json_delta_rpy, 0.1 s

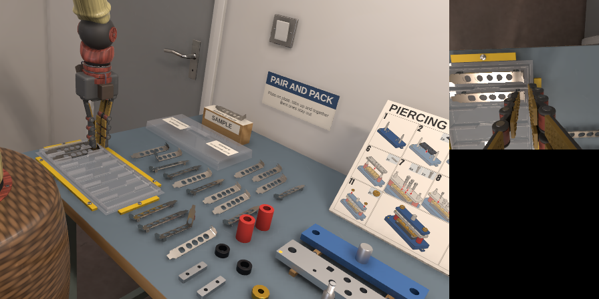R 420 232 34, 2 1 -100, 100 2 2, 13. Base. Camera -69 -593 485, 70 57 -42, 68 -72 16

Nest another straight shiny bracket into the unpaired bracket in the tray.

{"arm": {"position": {"x": 0.4, "y": 0.2, "z": 6.1}}}
